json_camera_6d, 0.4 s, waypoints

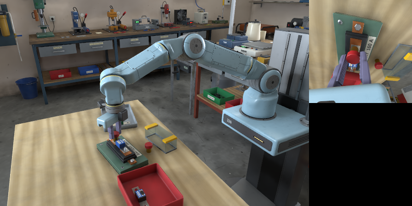R -137 106 903, 2 91 41, 53 -36 76, 28. Base. Camera 1399, -2 -91 -42
{"arm": {"position": [-0.137, 0.106, 0.903], "rotation": [-0.845, -0.203, 0.494, 0.534, -0.360, 0.765], "gripper": 0.028}, "base": [0.000, 0.000, 0.000]}

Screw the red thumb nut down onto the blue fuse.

{"arm": {"position": [-0.135, 0.107, 0.902], "rotation": [-0.733, -0.266, 0.626, 0.680, -0.317, 0.662], "gripper": 0.000}, "base": [0.000, 0.000, 0.000]}
